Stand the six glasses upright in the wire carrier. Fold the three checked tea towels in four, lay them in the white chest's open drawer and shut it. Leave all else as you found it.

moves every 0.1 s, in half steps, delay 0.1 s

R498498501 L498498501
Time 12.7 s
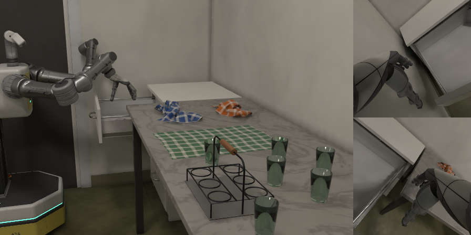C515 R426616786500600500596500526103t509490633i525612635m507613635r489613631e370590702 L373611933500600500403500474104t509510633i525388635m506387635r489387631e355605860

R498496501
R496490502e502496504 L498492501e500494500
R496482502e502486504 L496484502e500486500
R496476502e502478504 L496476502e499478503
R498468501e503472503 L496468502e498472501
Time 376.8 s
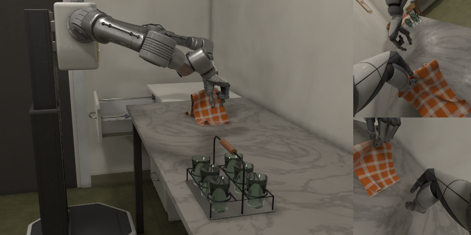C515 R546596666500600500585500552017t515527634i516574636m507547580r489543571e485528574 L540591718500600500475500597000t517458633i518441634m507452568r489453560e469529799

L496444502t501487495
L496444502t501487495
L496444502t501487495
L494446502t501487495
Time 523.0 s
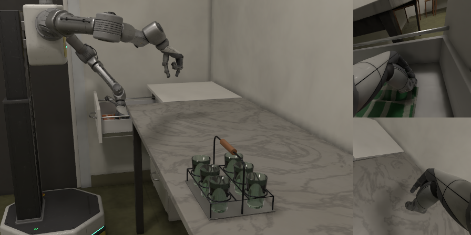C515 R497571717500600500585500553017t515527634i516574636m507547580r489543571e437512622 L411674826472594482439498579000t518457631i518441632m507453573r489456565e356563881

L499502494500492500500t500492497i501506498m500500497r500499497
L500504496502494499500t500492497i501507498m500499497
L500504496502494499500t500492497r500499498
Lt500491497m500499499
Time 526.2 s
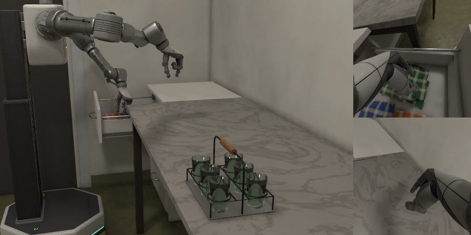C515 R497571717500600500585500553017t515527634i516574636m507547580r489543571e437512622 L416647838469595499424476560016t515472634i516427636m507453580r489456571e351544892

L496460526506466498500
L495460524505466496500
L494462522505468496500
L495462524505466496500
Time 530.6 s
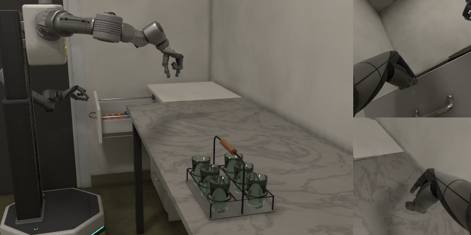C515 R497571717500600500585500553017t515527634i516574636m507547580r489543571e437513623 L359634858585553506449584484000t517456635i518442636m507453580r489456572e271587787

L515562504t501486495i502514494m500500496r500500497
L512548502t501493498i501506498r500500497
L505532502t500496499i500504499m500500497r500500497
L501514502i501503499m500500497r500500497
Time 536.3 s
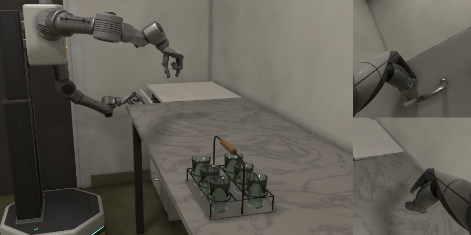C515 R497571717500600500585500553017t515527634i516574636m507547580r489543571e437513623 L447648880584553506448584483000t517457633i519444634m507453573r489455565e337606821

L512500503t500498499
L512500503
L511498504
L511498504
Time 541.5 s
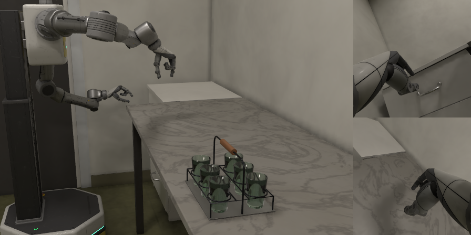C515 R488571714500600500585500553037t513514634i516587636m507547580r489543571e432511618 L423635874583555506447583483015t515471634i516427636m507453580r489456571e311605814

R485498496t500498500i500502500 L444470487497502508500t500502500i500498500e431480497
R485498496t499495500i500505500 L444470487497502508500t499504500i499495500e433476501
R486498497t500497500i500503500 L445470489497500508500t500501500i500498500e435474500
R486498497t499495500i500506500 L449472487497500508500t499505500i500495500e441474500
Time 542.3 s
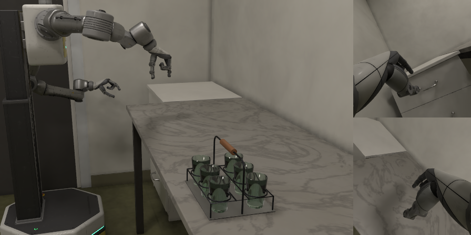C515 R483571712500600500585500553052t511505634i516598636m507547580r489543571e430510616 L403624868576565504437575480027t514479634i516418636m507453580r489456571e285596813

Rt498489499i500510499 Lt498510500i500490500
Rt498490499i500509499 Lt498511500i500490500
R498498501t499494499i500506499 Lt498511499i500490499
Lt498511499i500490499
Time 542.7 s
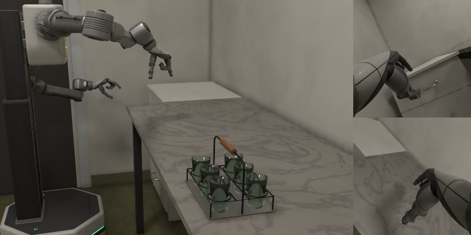C515 R483571712500600500585500553071t509492633i516611635m507547580r489543571e430510615 L403624868576564503437575480046t512491634i516406636m507453580r489456571e284595812

Lt498511500i500489500
L496500502t498511500i500489500
Lt498510499i500491499
hold
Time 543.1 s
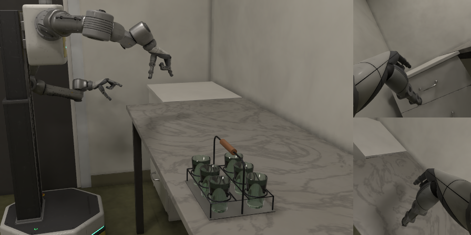C515 R483571712500600500585500553073t509490633i516611635m507547580r489543571e430510615 L403624868576564503437575480067t509506634i516391635m507453580r489456571e284595812

hold
hold
hold
hold
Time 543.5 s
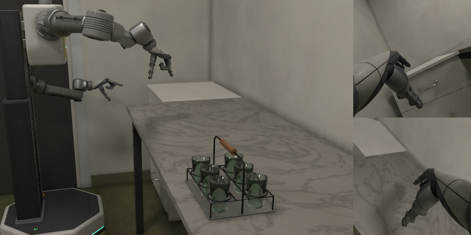C515 R483571712500600500585500553073t509490633i516611635m507547580r489543571e430510615 L403624868576564503437575480073t509510633i516388634m507453580r489456571e284595812

hold
hold
hold
hold
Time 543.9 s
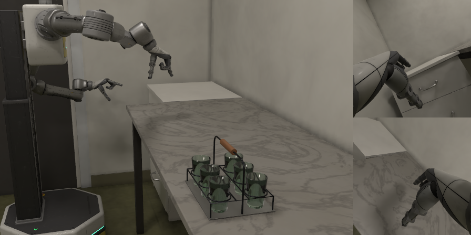C515 R483571712500600500585500553073t509490633i516611635m507547580r489543571e430510615 L403624868576564503437575480073t509510633i516388634m507453580r489456571e284595812

done
